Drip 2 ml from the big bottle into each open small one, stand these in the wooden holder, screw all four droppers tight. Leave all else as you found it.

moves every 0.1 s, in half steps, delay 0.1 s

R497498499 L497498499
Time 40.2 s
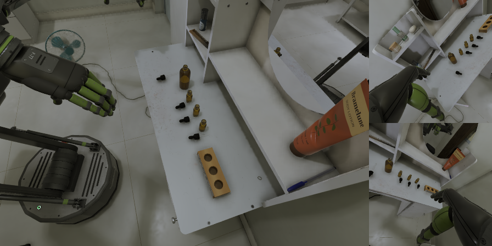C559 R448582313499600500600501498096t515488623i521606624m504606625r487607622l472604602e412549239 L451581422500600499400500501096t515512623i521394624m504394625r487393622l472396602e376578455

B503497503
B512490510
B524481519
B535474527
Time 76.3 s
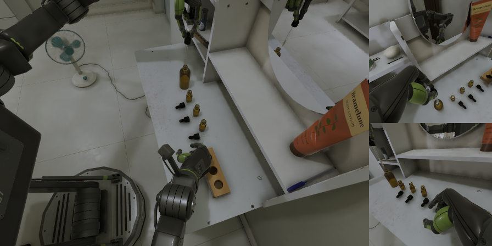C559 R507635307470574560589501545017t515524624i515569625m506543574r490540566l478539560e478599195 L507584385505593463401501487000t515464625i516442626m506457573r490459565l478460558e414576403

L527516400500520500500
L529524399500524500500
L527524400500526500500
L527526400500526500500
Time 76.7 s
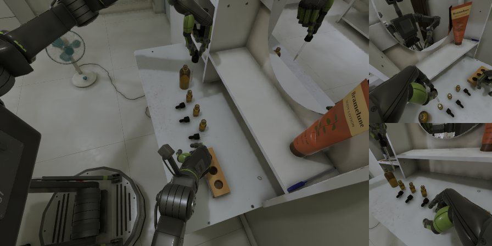C559 R507635307470574559589501545017t515524624i515569625m506543574r490540566l478539560e478599195 L514588362499593464400500503000t515464625i516442626m506457573r490459565l478460558e426577397

L527526400499526498500e549508469
L525528407499522498500
L520528417500520500500
L512530443500512500500
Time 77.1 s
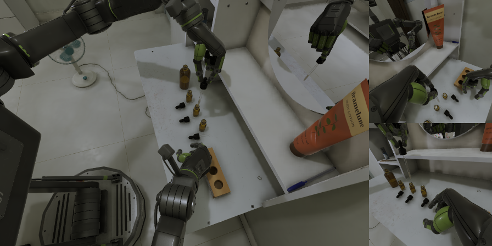C559 R507635307470574560589500545017t515524624i515569625m506543574r490540566l478539560e478599195 L520594341492593464402500521000t515464625i516442626m506457573r490459565l478460558e436580390

L506526473499504498500
L501514491
hold
L497498499
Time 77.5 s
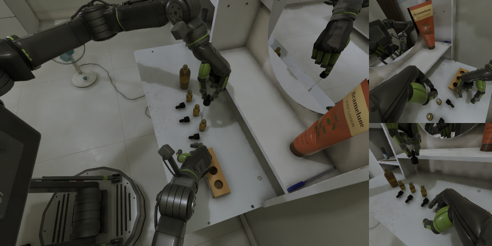C559 R507635307470574560589501545017t515524624i515569625m506543574r490540566l478539560e478599195 L521599335491593465403500525000t515464625i516442626m506457573r490459565l478460558e438582389

hold
hold
hold
L500500500499500498500
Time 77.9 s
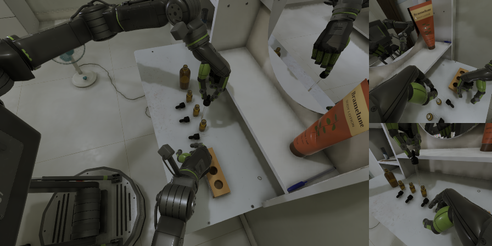C559 R507635307470574560589501545017t515524624i515569625m506543574r490540566l478539560e478599195 L521599335491593465403501525000t515464625i516442626m506457573r490459565l478460558e438582389

L503504501498502494500
L504510501498502494500
L502516499499500496500
L499514498
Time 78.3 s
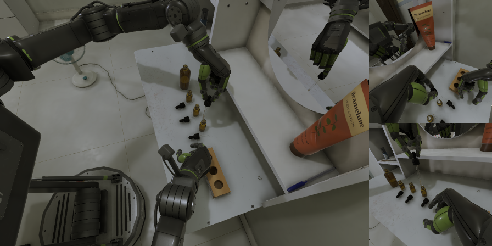C559 R507635307470574560589501545017t515524624i515569625m506543574r490540566l478539560e478599195 L522601336494593464403504526000t515464625i516442626m506457573r490459565l478460558e437584389

L497510499
hold
hold
hold
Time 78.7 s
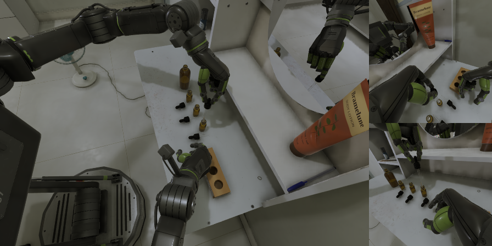C559 R507635307470574560589501545017t515524624i515569625m506543574r490540566l478539560e478599195 L522604336494593463403504526000t515464625i516442626m506457573r490459565l478460558e436585389

L499498496t500494498i501507498m500500499r500500499
L499498496501500497500t500489496i502511496m500500497r500500497l501500498
L499498496501500496500t501486495i503514494
L497500499i502512495m500500497r500500497l501499498
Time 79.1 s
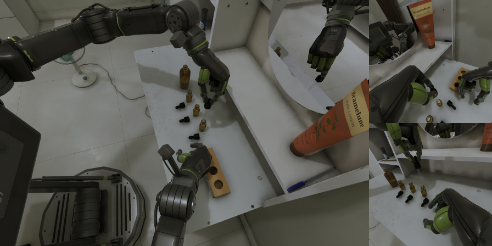C559 R507635307470574560589501545017t515524624i515569625m506543574r490540566l478539560e478599195 L522604335495593464403505526000t515461624i516445625m506456571r490459563l479460557e436585390

L497500499499500498500t501491497i501508497m500500497r500500497l500500498
L497496499499500498500t501495499i500504499m500500497l500500498
L497484499m500500497r500500497l500500498
L497472503m500500497r500499498l500499498
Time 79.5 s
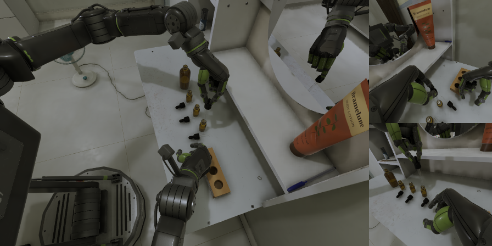C559 R507635307470574560589501545017t515524624i515569625m506543574r490540566l478539560e478599195 L522603335497593463404507526000t515462624i516445625m506456567r490460560l479460554e436585390

L492454520m500499498
L487442536
L480436553
L478438565
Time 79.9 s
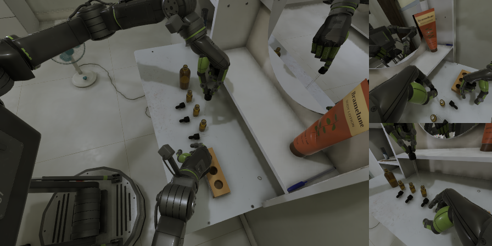C559 R507635307470574560589501545017t515524624i515569625m506543574r490540566l478539560e478599195 L520593341497593463404507525000t515462624i516445625m506455565r490459558l478459553e434581392

L474450572502494499500
L471464577502486499500e459482529
L467480583500478500500e448488533
L465490584500472500500e441496533
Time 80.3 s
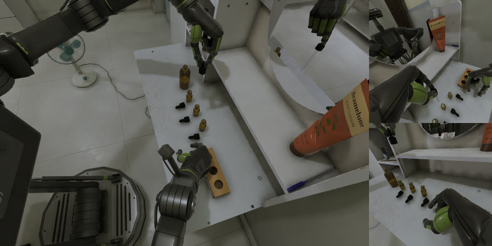C559 R507635307470574560589501545017t515524624i515569625m506543574r490540566l478539560e478599195 L515584358500593464402507518000t515462624i516445625m506455565r490459558l478459553e425577398

L466496586500470500500
L465496584500472500500
L466500581501474502500
L469502572500478500500
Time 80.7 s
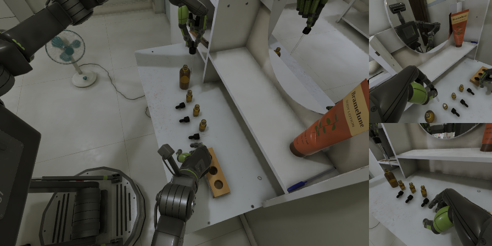C559 R507635308470574560589500545017t515524624i515569625m506543574r490540566l478539560e478599195 L508584377508593464400507496000t515462624i516445625m506455565r490459558l478459553e412577403

L479506551500486500500
L487510530
L496508512
hold
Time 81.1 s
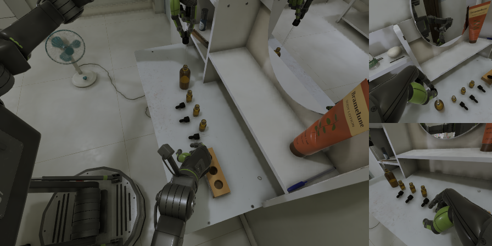C559 R507635308470574559589501545017t515524624i515569625m506543574r490540566l478539560e478599195 L504586388511593465401507488000t515462624i516445625m506455565r490459558l478459553e407578405

hold
L497496497
hold
L502498499501500502500
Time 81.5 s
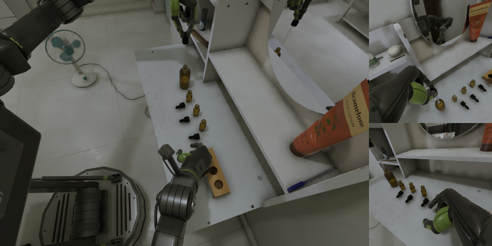C559 R507635307470574560589501545017t515524624i515569625m506543574r490540566l478539560e478599195 L504586388511593465401507488000t515462624i516445625m506455565r490459558l478459553e407578405

L507504502500498506500
L509510501500498506500
L506514500501500504500
L500516500
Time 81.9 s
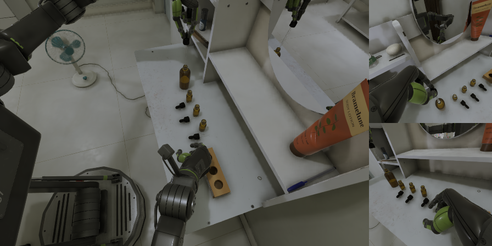C559 R507635307470574559589501545017t515524624i515569625m506543574r490540566l478539560e478599195 L505587388508593465401504487000t515462624i516445625m506455565r490459558l478459553e410578404

L497516499
L497514499
L499510498
hold
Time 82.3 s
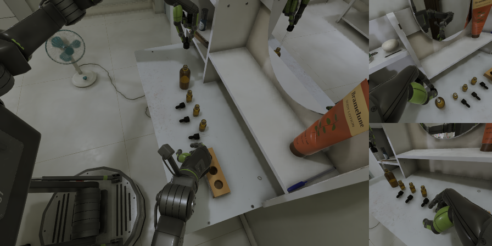C559 R507635308470574559589501545017t515524624i515569625m506543574r490540566l478539560e478599195 L505591389507593465401503487000t515462624i516445625m506455565r490459558l478459553e409579404

hold
hold
L497514497
L497534497
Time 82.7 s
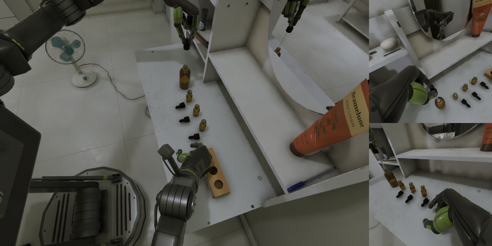C559 R507635307470574560589501545017t515524624i515569625m506543574r490540566l478539560e478599195 L506592389507593465401503487000t515462624i516445625m506455565r490459558l478459553e409579404

L499556498
L499568498e482514504
L499562498t502494498r499499500
L499542496
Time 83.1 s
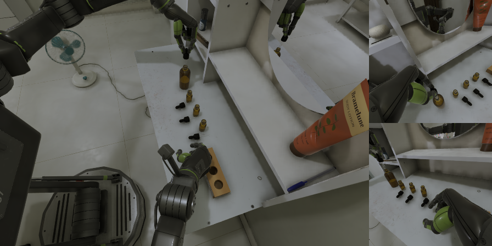C559 R507635308470574559589501545017t515524624i515569625m506543574r490540566l478539560e478599195 L506606389507593465401503487000t515462624i516445625m506455565r490459558l478459553e405583405

L497520497
L497504499500500500500
hold
hold
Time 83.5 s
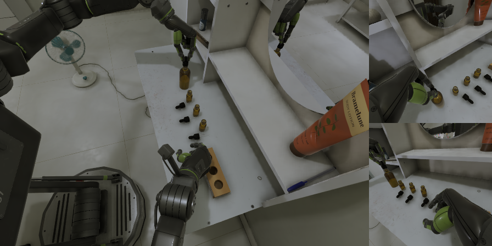C559 R507635307470574560589501545017t515524624i515569625m506543574r490540566l478539560e478599195 L506610389507593465401503487000t516461624i516445625m506455565r490458558l478459553e404584405

Lt501496499i501504499
Lt500499500i500501500
Lt500501500i500499500
Lt500502500i499498500
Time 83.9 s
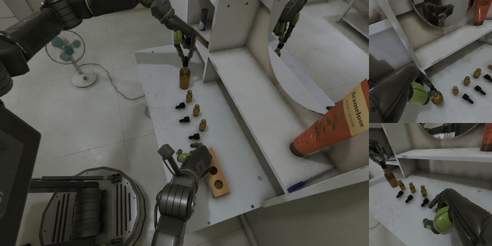C559 R507635307470574559589501545017t515524624i515569625m506543574r490540566l478539560e478599195 L506610389507593465401503487000t516462624i516444626m506455565r490458558l478459553e404584405

hold
hold
Li500500499
hold
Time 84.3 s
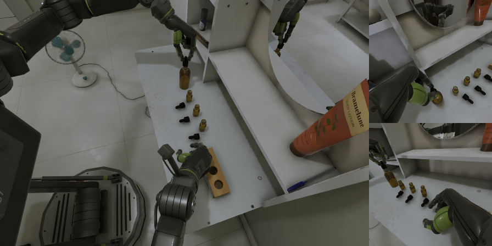C559 R507635307470574560589501545017t515524624i515569625m506543574r490540566l478539560e478599195 L506610389507593465401503487001t515465625i516441626m506455565r490458558l478459553e404584405

Lt500497499i501503499m500501509r500502508l501502507
Lm500501508r500502507l501502506
Li500503500r500501504
hold
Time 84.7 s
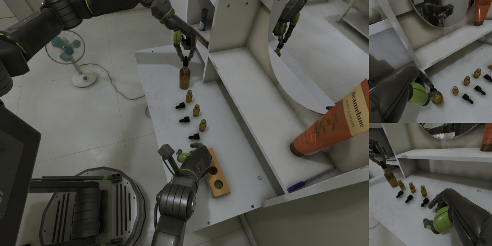C559 R507635307470574560589501545017t515524624i515569625m506543574r490540566l478539560e478599195 L506610389507593465401503487000t515464624i516442625m506456573r490460565l479461558e404584405

L499494496m500500499l500500499
L499484496
L499466498
L497436499
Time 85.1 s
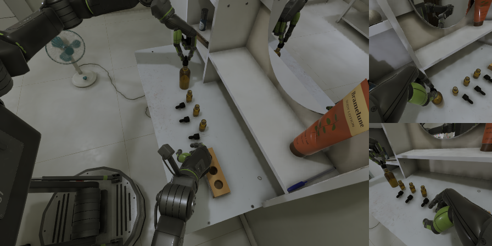C559 R507635308470574559589501545017t515524624i515569625m506543574r490540566l478539560e478599195 L506608389507593465401503487000t515464624i516443626m506456572r490460564l479461558e405583405

L497408499499500498500
L500396494
L501404485499500498500
L511438458499502498500
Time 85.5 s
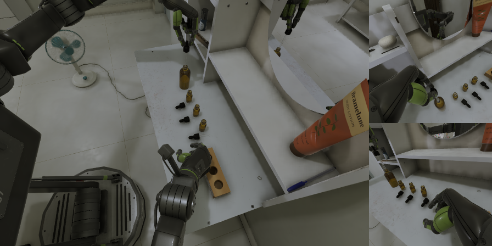C559 R507635307470574560589500545017t515524624i515569625m506543574r490540566l478539560e478599195 L506589388508593464401504487000t515464624i516443626m506456572r490460564l479461558e410578404

Re500500500 L520474430500504500500e532486489
L526500409500512500500
L527514400500520500500
L527524398500524500500
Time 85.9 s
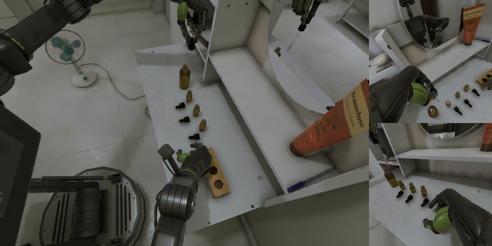C559 R507635307470574560589501545017t515524624i515569625m506543574r490540566l478539560e478599195 L510585372506593464400504494000t515464624i516443626m506456572r490460564l479461558e419577401

L527526400500526500500
L528526402500526500500
L527526400500524500500
L525528405500522500500e550510466
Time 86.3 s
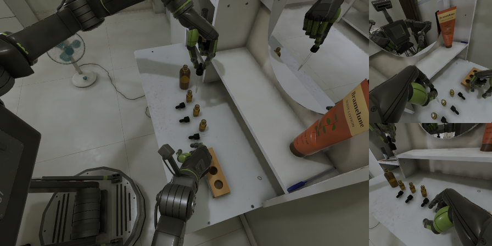C559 R507635307470574559589501545017t515524624i515569625m506543574r490540566l478539560e478599195 L516590353500593463401504511000t515464624i516443626m506456572r490460564l479461558e427579396

L520530417499520498500e544510468
L513528445499512498500e528514478
L506526473500506500500e511512490
L501514491
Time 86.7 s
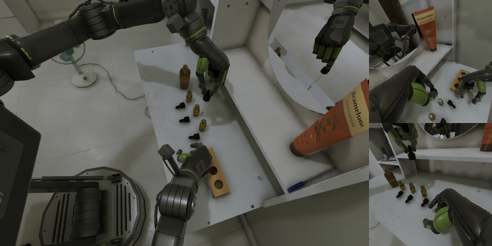C559 R507635307470574560589501545017t515524624i515569625m506543574r490540566l478539560e478599195 L521597336494593464403504525000t515464624i516443626m506456572r490460564l479461558e436582390

hold
hold
L497498499
hold
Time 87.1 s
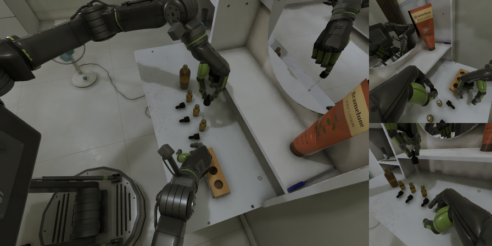C559 R507635307470574560589500545017t515524624i515569625m506543574r490540566l478539560e478599195 L521599335494593464403504526000t515464624i516443626m506456572r490460564l479461558e436583390

L502502499
L504504499
L504512499499498498500
L502516499
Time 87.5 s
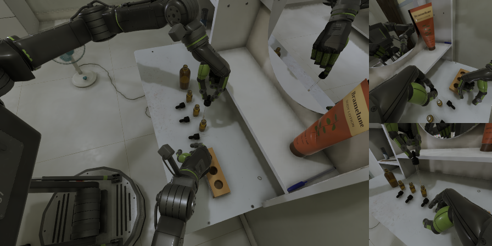C559 R507635307470574560589501545017t515524624i515569625m506543574r490540566l478539560e478599195 L522600335494593464403504525000t515464624i516443626m506456572r490460564l479461558e437584389

L500514500500500500500
L499510498
hold
hold
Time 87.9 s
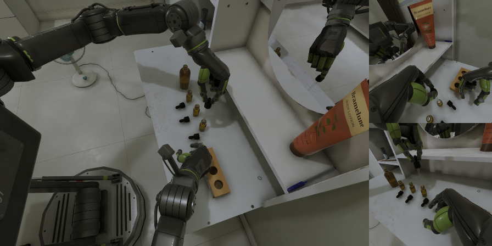C559 R507635307470574560589501545017t515524624i515569625m506543574r490540566l478539560e478599195 L522603336495593463403504525000t515464624i516443626m506456572r490460564l479461558e436585389

hold
L497498499t501494499i501505498
Lt502490497i502510496m500500498r500499498l500499498
L497498499501500502500t502486495i503513495m500500497r500500497l501500497
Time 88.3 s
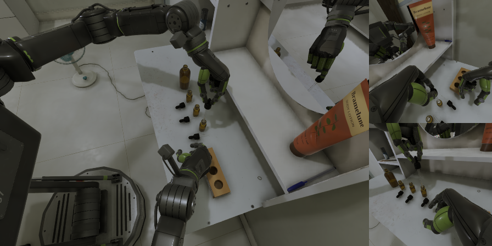C559 R507635307470574560589501545017t515524624i515569625m506543574r490540566l478539560e478599195 L522604335495593464403504525000t516462624i516444625m506456572r490460564l479461558e436585389

Li502512496m500500497r500500497l501499498
L499498496503502501500t501491497i501510497m500500497r500500497l501499498
L499496498t500496499i500506498m500500497r500499497l500499498
L497484499t500497499i500504498m500500497l500500498
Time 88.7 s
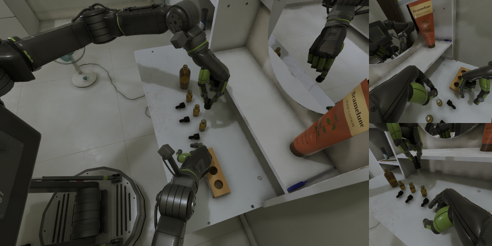C559 R507635307470574560589501545017t515524624i515569625m506543574r490540566l478539560e478599195 L522604335494593464403503526000t516460623i517445625m506456568r490460561l479460555e437585389

L497470503m500500497r500499498l500499498
L492454520
L486442539r500499499
L481436555
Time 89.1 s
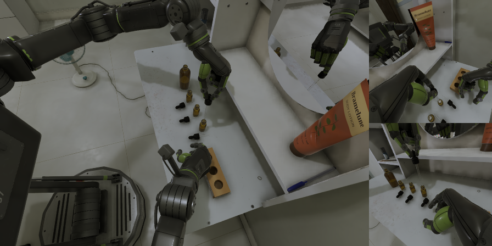C559 R507635307470574560589501545017t515524624i515569625m506543574r490540566l478539560e478599195 L521597339493593465403503526000t516462624i516445625m506456565r490458558l479459552e436581390

L478438565500498500500
L474450572500492500500
L471466575500486500500e463484527
L466482581500478500500e450488532
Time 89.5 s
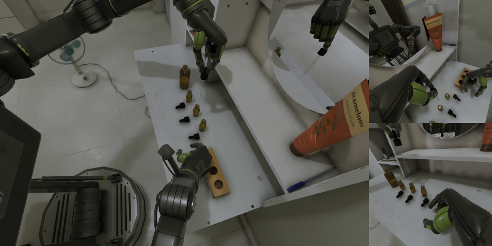C559 R507635307470574560589500545017t515524624i515569625m506543574r490540566l478539560e478599195 L517586351495593464403503523000t516462624i516445625m506456565r490458558l479459552e432577393

L465490584500472500500
L464496586501472502500
L466494586500472500500
L468498580500474500500
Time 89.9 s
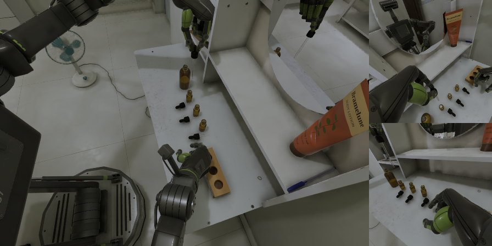C559 R507635308470574560589501545017t515524624i515569625m506543574r490540566l478539560e478599195 L509583373502593464400503502000t516462624i516445625m506456565r490458558l479459552e417576401

L470502574501478502500
L478508552503486501500
L487512530502494499500
L496506512
